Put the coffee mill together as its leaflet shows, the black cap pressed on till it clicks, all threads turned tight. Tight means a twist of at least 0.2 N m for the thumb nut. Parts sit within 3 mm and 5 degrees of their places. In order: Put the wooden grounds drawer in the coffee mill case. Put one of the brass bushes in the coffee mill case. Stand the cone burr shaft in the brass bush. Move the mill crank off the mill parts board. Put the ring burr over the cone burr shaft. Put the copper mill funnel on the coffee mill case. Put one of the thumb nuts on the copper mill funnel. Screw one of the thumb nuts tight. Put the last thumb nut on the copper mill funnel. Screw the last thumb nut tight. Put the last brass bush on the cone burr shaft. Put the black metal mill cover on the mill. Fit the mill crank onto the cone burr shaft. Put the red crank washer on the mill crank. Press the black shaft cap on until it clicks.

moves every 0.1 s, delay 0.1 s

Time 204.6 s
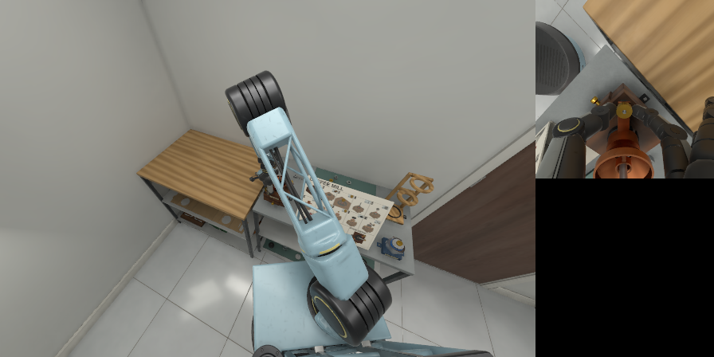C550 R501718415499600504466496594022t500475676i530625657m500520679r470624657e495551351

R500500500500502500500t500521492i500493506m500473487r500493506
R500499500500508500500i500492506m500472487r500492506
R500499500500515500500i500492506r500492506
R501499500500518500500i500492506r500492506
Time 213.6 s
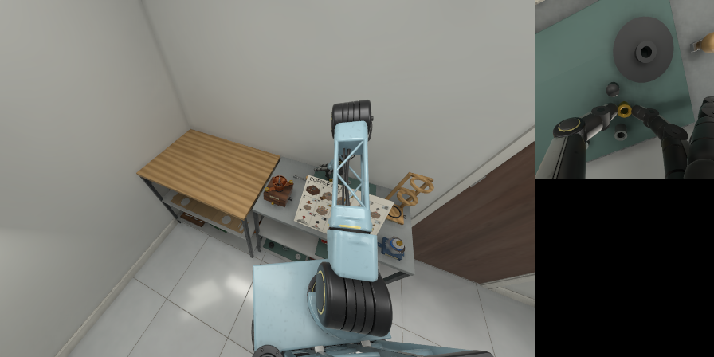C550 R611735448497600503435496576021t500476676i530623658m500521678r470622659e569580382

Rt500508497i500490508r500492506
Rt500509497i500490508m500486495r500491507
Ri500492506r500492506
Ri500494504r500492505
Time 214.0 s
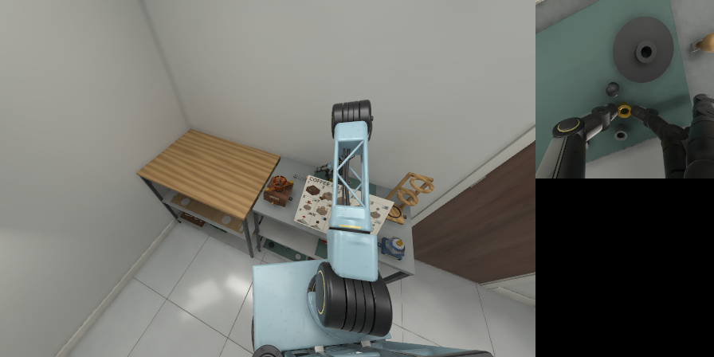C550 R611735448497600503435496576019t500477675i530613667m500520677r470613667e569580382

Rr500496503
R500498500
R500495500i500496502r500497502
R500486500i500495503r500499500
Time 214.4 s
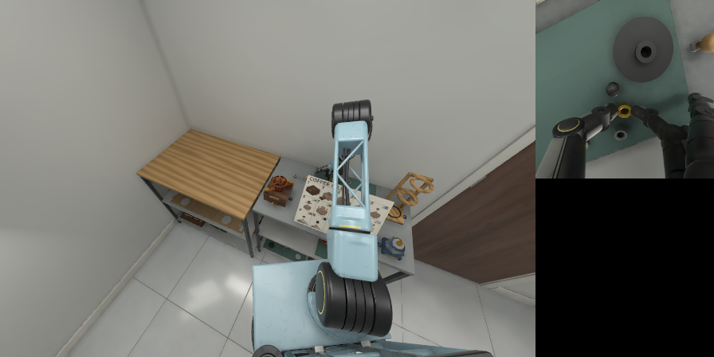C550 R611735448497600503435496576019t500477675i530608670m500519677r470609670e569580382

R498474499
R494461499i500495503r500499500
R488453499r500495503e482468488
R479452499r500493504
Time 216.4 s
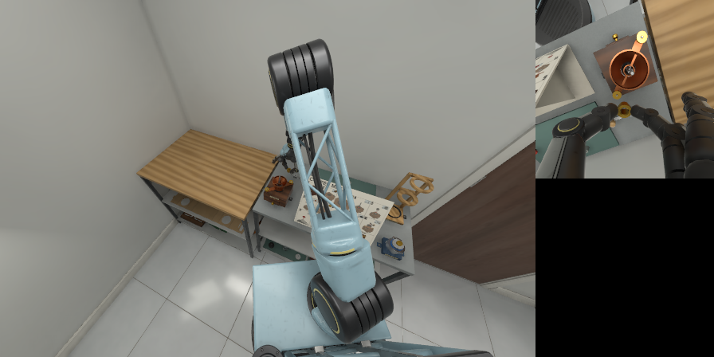C550 R531688429498600504433496575019t500477675i530601674m500519677r470598675e518537349

R471493484500499501500e487491484
R482498490
R493501496
R498502499499500500500
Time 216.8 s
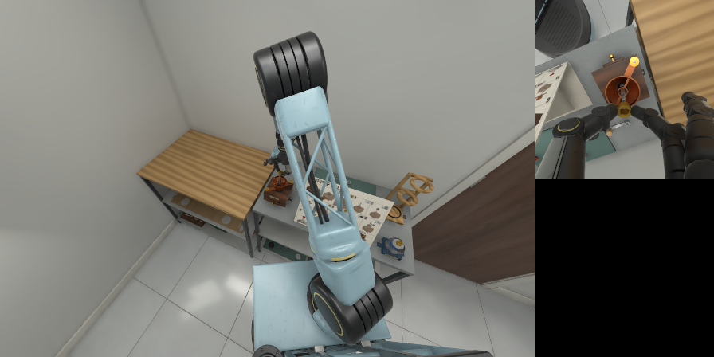C550 R520686423498600504433495574019t500477675i530601674m500519677r470598675e512533341

hold
hold
R501500500
hold
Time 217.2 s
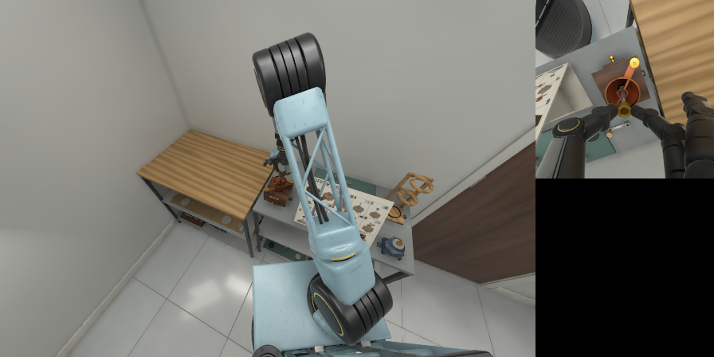C550 R520687423498600503433496574019t500477675i530601674m500519677r470598675e512533342

hold
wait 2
R500501500
R500503499501500500500
R500506499501500499500
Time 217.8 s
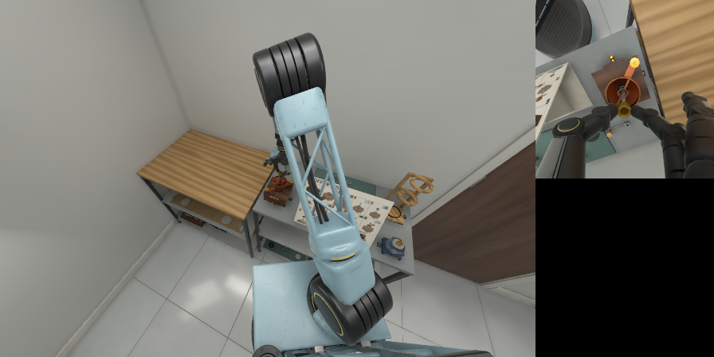C550 R520687423498600503433496574019t500477675i530601674m500519677r470598675e512533342

R499509499501501499500
R499514499
R500517499
R501521500
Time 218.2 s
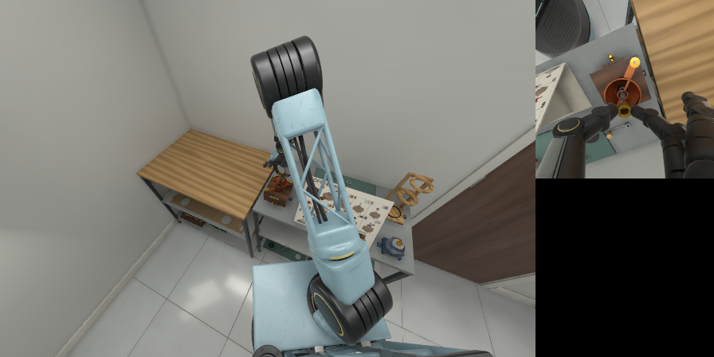C550 R519691422499600505434496575019t500477675i530601674m500519677r470598675e511535343

R500523500
R500523500
R500519500
R501515500
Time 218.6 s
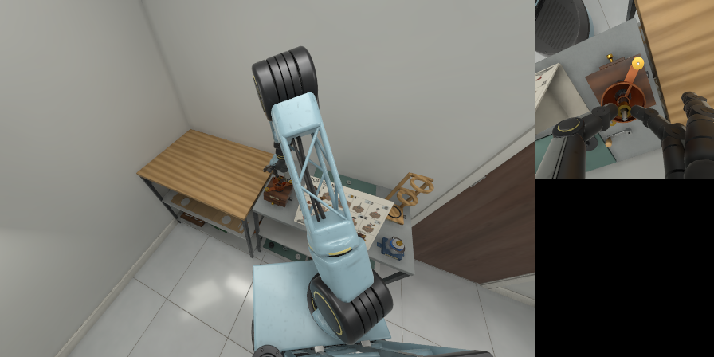C550 R519701422499600504433496575019t500477675i530601674m500519677r470598675e511540349

R500512500
R500509500
R500508499
R500505500
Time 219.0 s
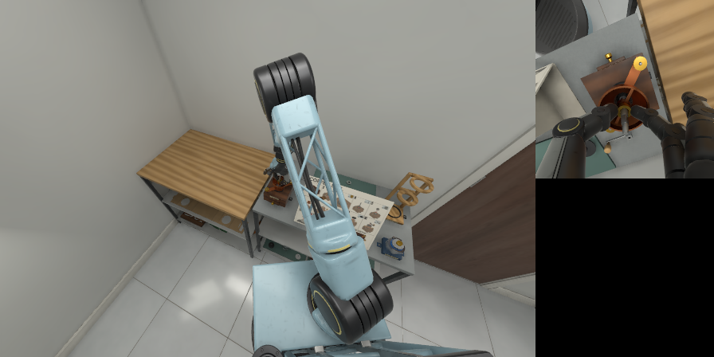C550 R519706422499600504433496575019t500477675i530601674m500519677r470598675e511543352

R500502500
hold
hold
Rt500507498m500490497
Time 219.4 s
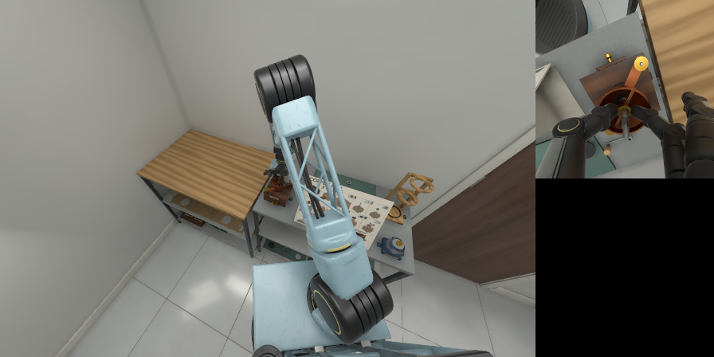C550 R519708422499600504434496575019t500477675i530601674m500519677r470598675e511544353

Rt500502499m500497499
Rt500499500m500501500
hold
Rt500499500
Rt500499500m500501500
Rt500497500m500503500
Rt500497500
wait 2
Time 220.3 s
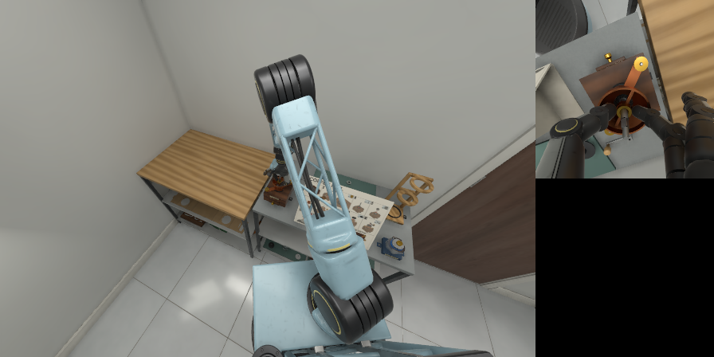C550 R519708422498600505433496575025t500474675i530601674m500522677r470598675e511544353

Rt500498500
hold
Rt500497500m500502500
Rm500503500
hold
Rt500495501m500505501
R501498500t500490501i500512493m500511501r500513492
R501493500t500487501i500514491m500514501r500519488
R500484499t500486501i500512492m500515501r500520487e497491490
R501475499500499500500t500488501i500512490m500512501r500514489e497487486
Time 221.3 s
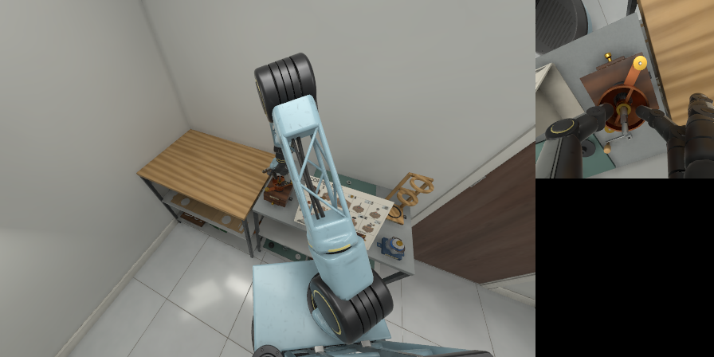C550 R519705422498600505433495574040t500468675i530611668m500531677r470612667e511543352

R507471503500498500500t500493501i500513490m500502501r500508493
R516473510500496500500t500502500m500496500r500505495
R527487516499493500500t500505500i500508493m500494500
R534501521499489500500t500506500i500503497r500502498
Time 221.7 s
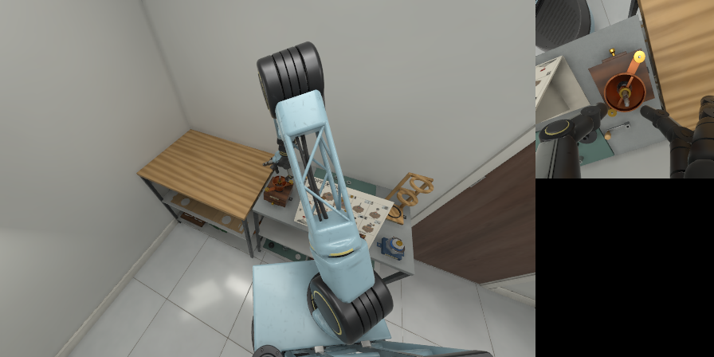C550 R524694425498600505430495571052t500460676i530622659m500536678r470623658e513537347

R540509525500487500500
R545510526500486500500
R547511522500486500500e533515523
R549512519500485500500e534515520
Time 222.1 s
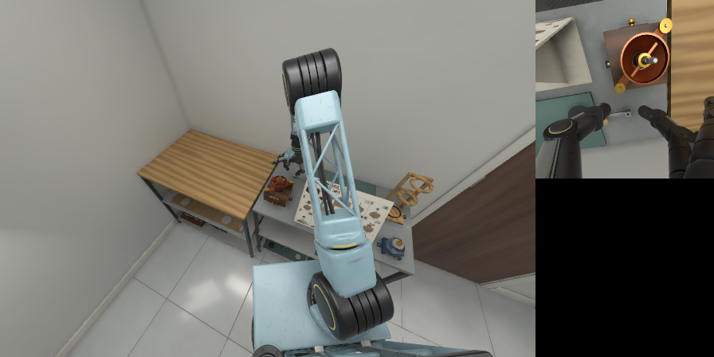C550 R542698435498600503417496556045t500465676i530624657m500533678r470624657e526542356

R550512513500485500500e537513517
R552511508500486500500e540510513
R553511502501486500500e540508510
R552511497501486500500e540507507
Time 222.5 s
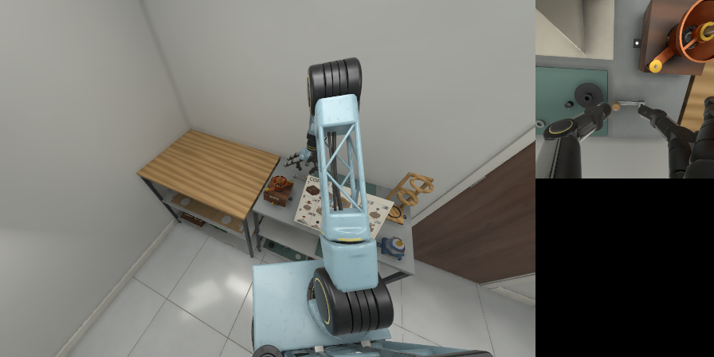C550 R563703440497600502407496536044t500465676i530624657m500533678r470624657e541547364

R551513495500484500500e541508506
R548518494500483500500e540512507
R540527495500484500500e535518510
R528534496500487500500e529522513
